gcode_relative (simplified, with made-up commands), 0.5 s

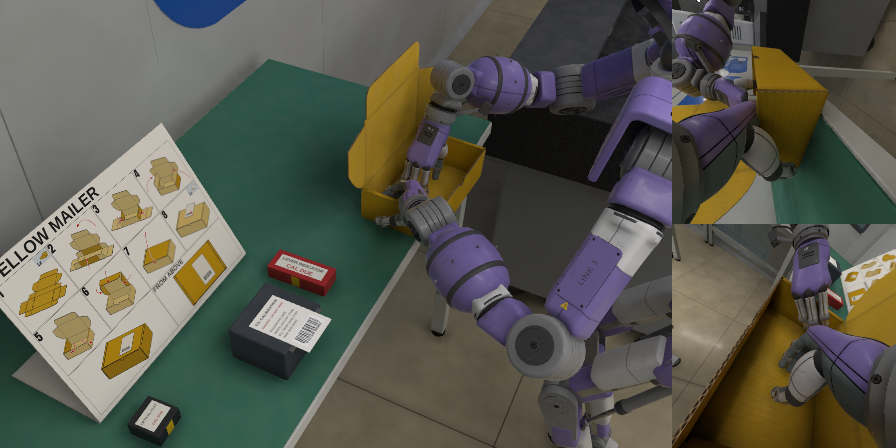R 484 -7 821, -2 -15 -99, 15 98 -15, 32, tips 15 24 124, 21 70 125, 4 71 125, -13 71 122. L 517 139 835, 76 -5 -64, 4 100 -4, 31, tips 15 -24 125, 21 -69 125, 4 -70 125, -12 -70 121. Base. Camera 89 1122 1821, 35 -63 -69, -88 -48 -1

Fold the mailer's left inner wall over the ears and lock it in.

T1 G91 G1 X1.0 Y-1.6 Z5.0 A0.7 B-0.6 C-1.1 S40.1
T2 G91 G1 X-1.9 Y-0.7 Z13.4 A0.5 B3.2 C0.0 S30.7
